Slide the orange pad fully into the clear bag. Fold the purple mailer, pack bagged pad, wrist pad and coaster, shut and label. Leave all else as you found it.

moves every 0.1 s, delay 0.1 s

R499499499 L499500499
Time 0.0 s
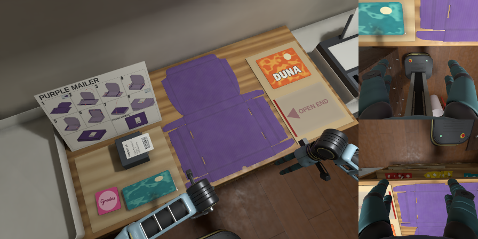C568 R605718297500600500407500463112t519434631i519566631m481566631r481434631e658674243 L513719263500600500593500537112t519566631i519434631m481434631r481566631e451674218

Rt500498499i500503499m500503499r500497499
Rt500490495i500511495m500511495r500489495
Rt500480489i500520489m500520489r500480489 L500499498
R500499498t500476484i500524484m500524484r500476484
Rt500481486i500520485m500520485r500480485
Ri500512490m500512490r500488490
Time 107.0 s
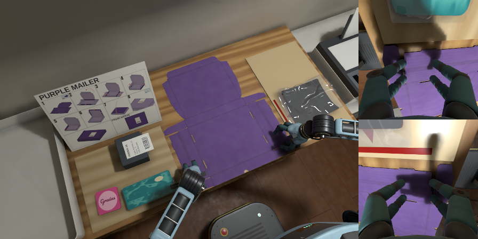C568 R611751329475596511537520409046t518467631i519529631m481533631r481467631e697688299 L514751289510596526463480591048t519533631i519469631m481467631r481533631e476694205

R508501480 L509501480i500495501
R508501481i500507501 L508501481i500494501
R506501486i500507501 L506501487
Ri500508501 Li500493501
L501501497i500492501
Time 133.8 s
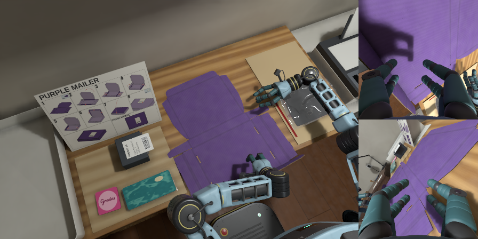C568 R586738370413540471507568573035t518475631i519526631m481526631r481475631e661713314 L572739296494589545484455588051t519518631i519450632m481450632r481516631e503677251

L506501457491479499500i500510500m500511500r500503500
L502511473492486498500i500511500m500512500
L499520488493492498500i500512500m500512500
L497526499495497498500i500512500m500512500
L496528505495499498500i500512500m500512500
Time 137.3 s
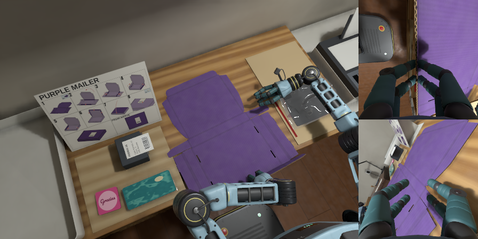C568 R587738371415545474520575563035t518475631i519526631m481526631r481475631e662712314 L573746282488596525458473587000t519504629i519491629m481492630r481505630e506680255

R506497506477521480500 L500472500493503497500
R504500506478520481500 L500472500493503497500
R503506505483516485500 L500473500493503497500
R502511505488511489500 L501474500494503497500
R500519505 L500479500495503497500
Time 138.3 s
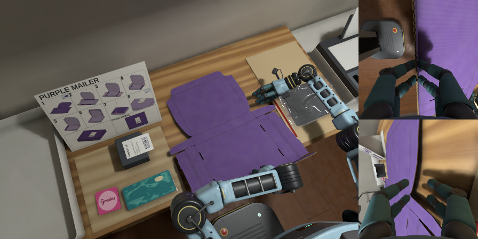C568 R589746376424561480557579524035t518475631i519526631m481526631r481475631e658709315 L573729282496599511462488592000t519504629i519491629m481492630r481505630e503677252

L500499499500501500500
Lt499485492m500528482
hold
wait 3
R501498496
hold
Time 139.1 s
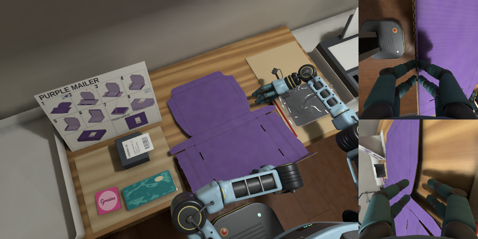C568 R589746377424562481557578524035t518475631i519526631m481526631r481475631e658709315 L574729282496599511462488592000t519504629i519491629m481492630r481505630e503677252

hold
hold
hold
L499494499
R499499498 L499489499
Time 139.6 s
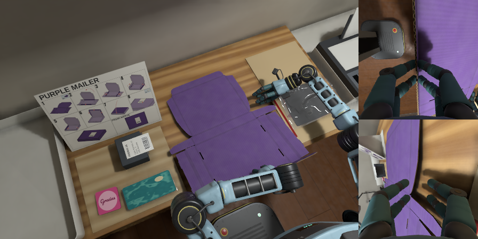C568 R589746376424562481557578524035t518475631i519526631m481526631r481475631e660709315 L573729282496599511462488592000t519504629i519491629m481492630r481505630e503677252

R494501495 L500487499
R489503491 L500488498
R485505488
R483505487e502500500
R480504487e499499500
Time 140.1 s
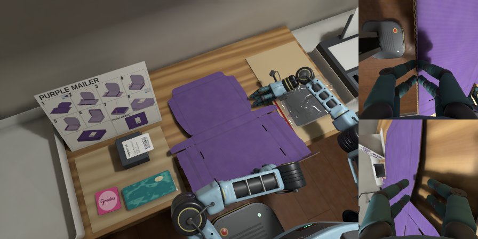C568 R585747374424562481557578524035t518475631i519526631m481526631r481475631e660710315 L573725282496599511463489592000t519504629i519491629m481492630r481505630e504675251

R477502487e495500501 L500499499
R475500488
R474499488 Lt500485492i500526484m500529481r500473481
R475499488
R476499488
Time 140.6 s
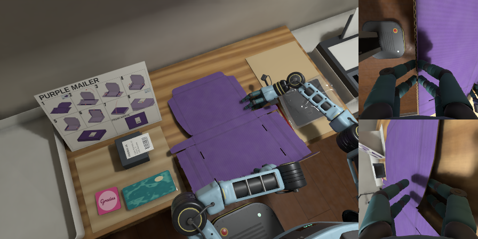C568 R575749369424562481557578524035t518475631i519526631m481526631r481475631e659710315 L573725282496599511463489592000t519504629i519491629m481492630r481505630e504675251

R483499491
hold
hold
hold
hold
L500511499502500501500
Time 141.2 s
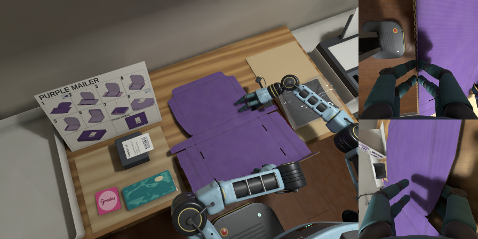C568 R570748367424562481557578524035t518475631i519526631m481526631r481475631e657710315 L573725282496599511463489592000t519504629i519491629m481492630r481505630e504675251

L500522498505500502500
L500531498507500503500e500504502
L500532498507501503500
L500533498507501503500
L500533498507500503500
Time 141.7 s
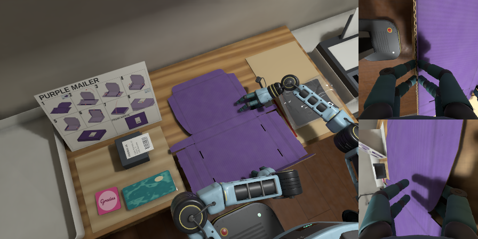C568 R570749367424562481557579524035t518475631i519526631m481526631r481475631e657710315 L573735282493598518463480591000t519504630i519491629m481492630r481505630e504676252

L500534497507500503500
L500532498507500503500t500489495i500520489m500523487r500479488
R500499498i500499500 L500523498505500502500t500496498i500507497m500508496r500493496
L500513499503500501500t500501500i500499500m500499500r500501500
L500505499t500503500i500497500m500497500r500503500
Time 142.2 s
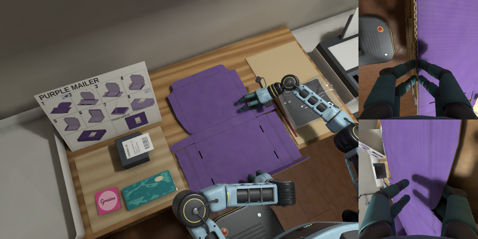C568 R570748367424561481557579524035t518475631i519526631m481526631r481475631e657710315 L573748282490596527464471589000t519505630i519490630m481492630r481506630e505680255

L500502499501500501500t500505500i500496500m500495500r500505500
Rm500500501 Lt500516500i500486500m500487500r500516500
Lt500514501i500487501r500514501
Li500493501m500492501
hold
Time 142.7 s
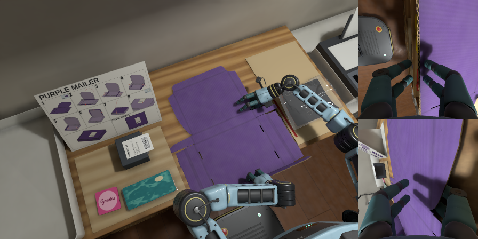C568 R570749367424561481557579524035t518475631i519526631m481526632r481475631e657710315 L573749282489595528464470588026t519520631i519478630m481479631r481519631e506680255

hold
Rm500500499
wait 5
L502487492
Rm500499500 L503475488
R500499498500500500500 L501466494
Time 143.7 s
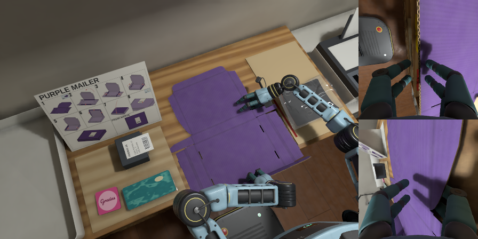C568 R570749367424561481557579524035t518475631i519526631m481526631r481475631e657710315 L574747281489595528464469588027t519522631i519478631m481478631r481522631e506680255

L496466504
L495475508
Rm500500501
hold
Rm500501500
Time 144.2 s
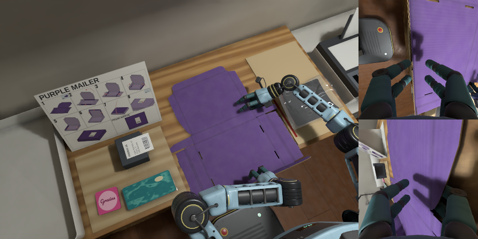C568 R570749367424561480557579523035t518475631i519526631m481525631r481475631e657710315 L573736282489595528464470588027t519522631i519478631m481478631r481522631e505676252

Ri500499500 L500499499
hold
L498499511503505501500t500498499i500503499m500504498r500497499
L495500531508513502500t500491497i500513496m500515495r500486496
L492501549513521503500t500496500i500504500m500505500r500495500
R500499499 L490502558516526503500t500498501i500502501m500502501r500497501e488509494
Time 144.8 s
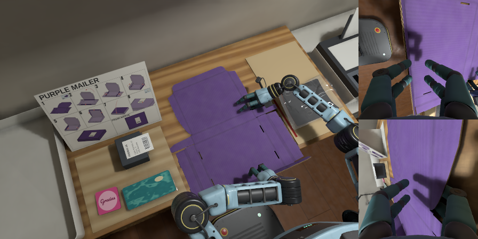C568 R570749367424561480557579523034t518475631i519525631m481526631r481475631e657710315 L572736286490594532469467589021t519519630i519481630m481482630r481518630e504676252

L489509559516527503500t500499502i500500502m500500502r500500502e486513494
L490520555513527501500t500500501i500501500m500501500r500499500e487520496
L492530545510523501500t500493498i500512496m500512496r500488496
L495534530507517500500t500497499i500505499m500504499r500495499
L497532517504510500500t500491496i500512495m500512495r500487495
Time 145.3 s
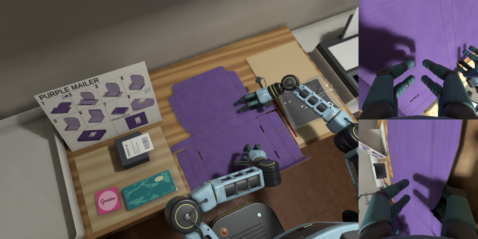C568 R570749367424561481557579523034t518475631i519525631m481526631r481475631e657710315 L569742311502587550504450587012t519515631i519487630m481487630r481513630e500682251

L499527507t500502501i500495502m500495502r500505502
L500519502
Lm500493503
Rm500499500 Li500493503m500495502r500504501
Li500492504m500493503
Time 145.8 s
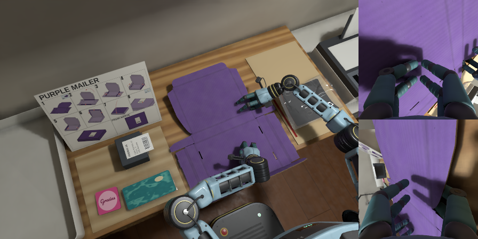C568 R570749367423561480557579524035t518475631i519525631m481527631r481475631e657710315 L569752315507585552511447584005t519513631i519492628m481491629r481512630e499688252

Li500490504m500492503
Rm500497500 Li500489504m500491503
Li500487505m500490504
Rm500496499 L500504499i500486505m500489504
Rm500495499 L500506498i500485505m500488504
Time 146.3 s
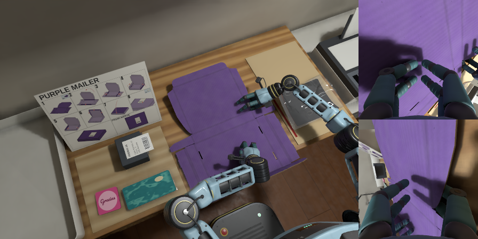C568 R570749367423561480557579524035t518475631i519526631m481528632r481475631e657711315 L569752315507585553511447584006t519514631i519492629m481490629r481514631e499688252

L500509498i500485505m500488504
Rm500494499 L500510498i500483505m500487504
L500510498m500486504
Rm500493499 L500510499i500481506m500484505
Ri500501500 L500511499i500479506
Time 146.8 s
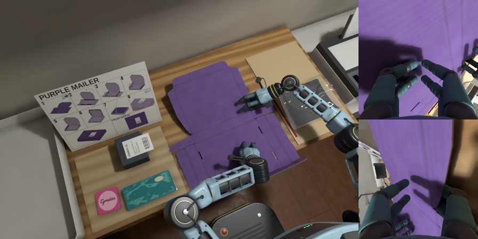C568 R570749367423561481557579524034t518475631i519525631m481528631r481475631e657711315 L569752315507585553511447584006t519514631i519492629m481491629r481514631e499689252

Rm500492499 Li500477506m500482506
L500511499i500476506m500480506
Rm500491498 Li500474506m500479506
Li500473506m500478506
Li500472507m500476507
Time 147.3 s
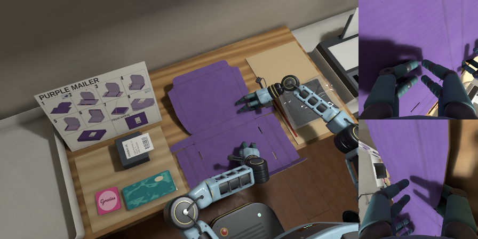C568 R570749367423561481556579524035t518475631i519526631m481528631r481475631e657711315 L569753315507584553511446584005t519514631i519492629m481492629r481514631e499689252

Rm500490498 Li500470507m500475507
Li500469507m500474507
Li500468506m500473506
Rm500489498 Li500467506m500472506
L500512498i500466506m500471506
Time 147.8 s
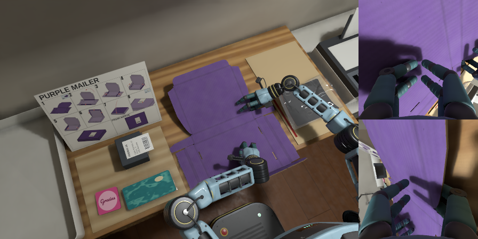C568 R570749367423561481556579524035t518475631i519526631m481528631r481475631e657711315 L569752315507584553511446584007t519514631i519491629m481491629r481514631e499689252

R501493501504496502500 Li500465505
R504486504511490508500m500488498 L500512498i500464505m500470506
R506478503518485514500m500488497 Li500463505m500469506
R507473499521483519500m500487497 Li500463505m500468506
R508472493523484521500 Li500462505m500468506
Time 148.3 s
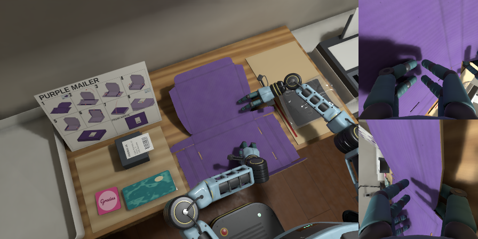C568 R571745368419555479544580541035t518475631i519526631m481526631r481475631e658711315 L569753316507584553511446584008t519514631i519490630m481490630r481514631e499689252

R509472488524485523500m500488497 Li500462505m500467506
R511476483525486523500 Li500461504
R513482479526487524500 Li500461504m500467505
R515487475527488522500 Lm500467505
R515491473528488520500 Li500460503m500466505
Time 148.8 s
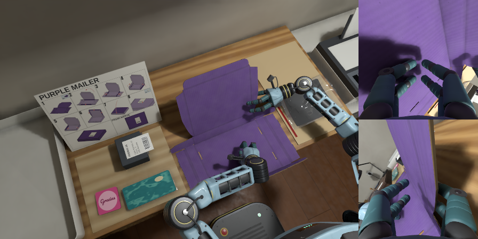C568 R575734362408533478506566574035t518475631i519526631m481526631r481475631e668717312 L569752316507584553511446583009t519514631i519489630m481489630r481514631e499689252

R515494471529489516500
R514497470531489513500 Li500459503m500465505
R513501470532490510500
R513506471532490508500 Li500459503
R512512474529491505500m500491497e522503487 Lm500465504
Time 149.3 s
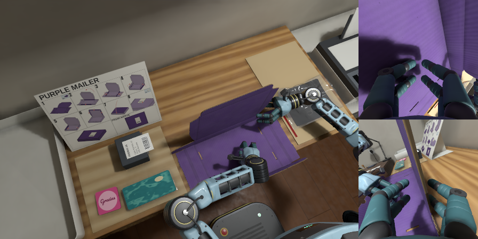C568 R581732350406524476482525595035t518475631i519526631m481524631r481475631e681723306 L569752316507584554511446583010t519514631i519488630m481488631r481514631e499689252

R510518477525492503500 L500512497i500459503m500464504
R507524482519494500500m500493497
R504529488512496497500m500494498 Li500458502m500464504
R502529492507497495500m500496498
R501525493504498494500m500497499 Lm500464503
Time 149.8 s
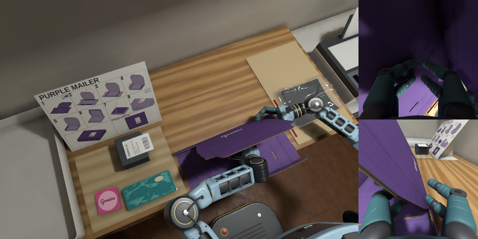C568 R584740342407529476473493596035t518475631i519526631m481521630r481475631e688724301 L569752316507584554511446583011t519514631i519487631m481487631r481514631e499689252

R500517496499500495500m500497499
R498506502492503495500m500497500
R494497510482506495500m500496500 Lm500464503
R490488519472509494500m500497500
R487485526466512492500
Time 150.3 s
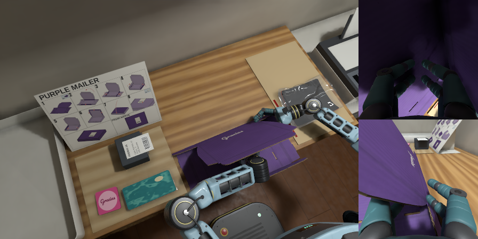C568 R583743343408532476476503597035t518475631i519526631m481523630r481475631e688725301 L569752316507584554511446583012t519514631i519486631m481486631r481514631e499689252

R484485530462514489500m500498500 Li500461502
R483489532461515486500m500498500 L499512495
R482493534461515484500
R490497532467513485500 Li500461503m500465504
R503499527476510488500m500499500 Li500462503
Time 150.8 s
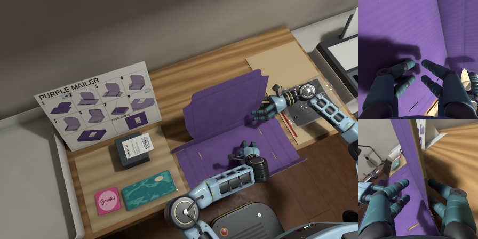C568 R577738357409534475498556583035t518475631i519526631m481523631r481475631e676721309 L569752316507584554511446583012t519514631i519486631m481486631r481514631e499689252

R517501522486507491500
R528501520m500501500
R533501518498503496500 Li500463503
R535500517499502497500m500502500
R528499513499501497500 Li500464503
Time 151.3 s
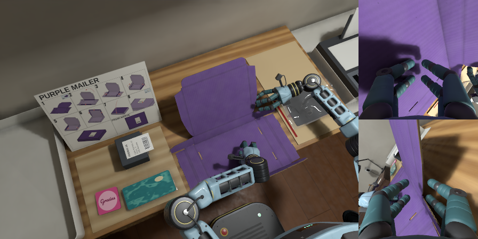C568 R587738366411539477511568572035t518475631i519526631m481524631r481475631e671717311 L569752316507584554511446583012t519514631i519485631m481486631r481514631e499689252

R516499507
hold
hold
Li500465503
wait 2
Li500466504
R499500500
R498501500
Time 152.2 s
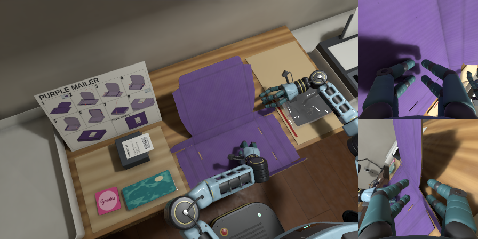C568 R592738369412540477513569572035t518475631i519526631m481525631r481475631e672716311 L569752316507584554511446583012t519514631i519486631m481486631r481514631e499689252

Li500466504
hold
Li500467504
Lm500464503
hold
R499499500499502499500t500502500i500498500m500499500r500502500e502496500
R500500500491512497500t500505499i500493499m500494499r500507499
R500500500483522494500t500501500i500499500m500499500r500501500
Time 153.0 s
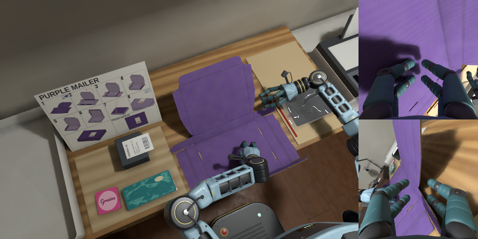C568 R592738369412541477513569571035t518475631i519526631m481525631r481475631e672715312 L569752316507584554511446583012t519514631i519486631m481486631r481514631e499689252

R500500500477530492500t500506498i500492498m500492498r500509498
R500500500475532491500t500501500i500499500m500500501r500501500
R499500500475533491500t500504499i500494499m500495499r500506499
R500500500475533491500t500498501i500501501m500502501r500499501 Li500468504
R499500500475534491500t500504499i500493498m500492498r500507498
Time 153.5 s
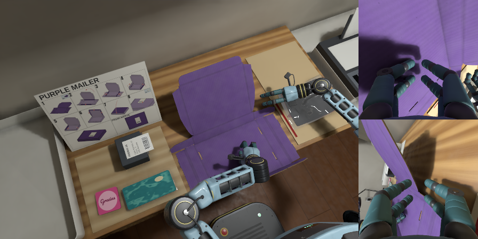C568 R592738370412547499543582537023t518480630i519520630m481520630r481481630e684713307 L569752316507584554511446583012t519514631i519486631m481486631r481514631e499689252

R499499500475534491500t500499501i500501501m500501501r500499501
R498499500475533491500t500506498i500491497m500491497r500509497
R499499501475533491500t500502501i500500501m500500501r500499501
R498499502474533490500t500505499i500492498m500492498r500508498
R498499502474534490500t500501501i500501502m500501502r500498502
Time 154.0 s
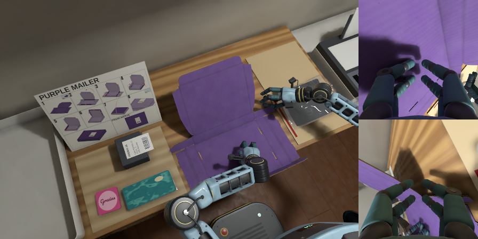C568 R592739371424562520559579480014t518484630i519514629m481514629r481487629e688705306 L569752316507584554511446583012t519514631i519486631m481486631r481514631e499689252

R498499502474534490500t500504499i500493498m500493498r500507498e483479509 Lm500463503e501506502
R499500502475534490500t500499501i500503502m500503502r500497502
R498500502475534490500t500505499i500493498m500493498r500507498 Li500469504
R498500502475534490500t500501501i500501502m500501502r500498502
R498500502475534490500t500505498i500492497m500492497r500508497
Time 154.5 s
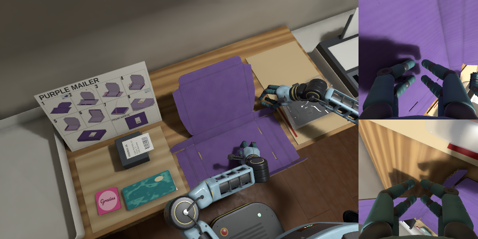C568 R593739372445580525544553428009t518487630i519512630m481512630r481489630e682697310 L569752316507584554511446583012t519514631i519486631m481486631r481514631e499689252

R498500502475533490500t500499501i500503501m500503501r500497501
R498501502475533490500t500504498i500493497m500493497r500507497
R497501502475533490500t500501501i500501502m500501502r500498502
R498502502475533490500t500504499i500494498m500493498r500506498
R498503502475533490500t500501502i500500502m500499502r500501502
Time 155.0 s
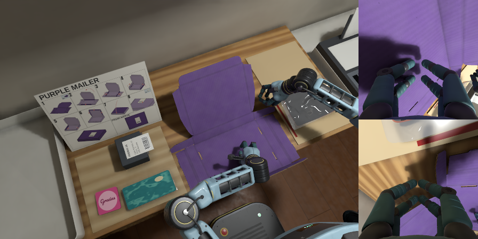C568 R593740373467594513506516401000t518491629i519507629m481507629r481493629e667692314 L569752316507584554511446583012t519514631i519486631m481486631r481514631e499689252

R498505502477531491500t500502501i500499501m500498501r500502501
R498510502480527492500t500503501i500499502m500498501r500502501
R498522502487517495500t500501500i500499500m500499500r500501500
R500532499t500508496i500488494m500488494r500513494 Li500470504
R505528491t500516492i500477487m500477487r500524487
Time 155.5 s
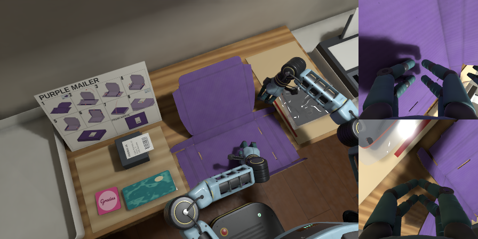C568 R593744374480598493465486407000t518493631i519507631m481507631r481493631e647693316 L569752316507584554511446583012t519514631i519486631m481486631r481514631e499689252

R511516480t500515492i500478487m500477487r500523487 Lm500462502
R515501471t500508496i500488494m500487493r500513493 L500512496
R517490466500500500500t500501500i500498499m500497499r500503499
R517487464t500501499m500497498r500502498
R515486465i500500499e539489492 L499513499499500500500i500472504
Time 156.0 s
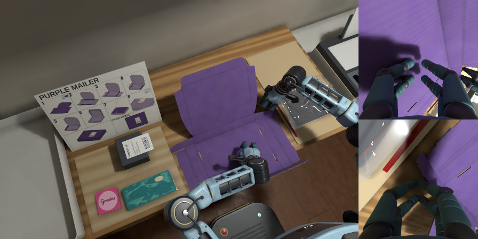C568 R597748367481598493463486408000t518493631i519504630m481506631r481495631e660695316 L569752315507584553511446583013t519514631i519485631m481484631r481514631e499689252

R509483465r500503498 Lm500465502
R501482465i500498499 Lm500465503
R489484466
R479487469 Li500473504m500466503
R470491473
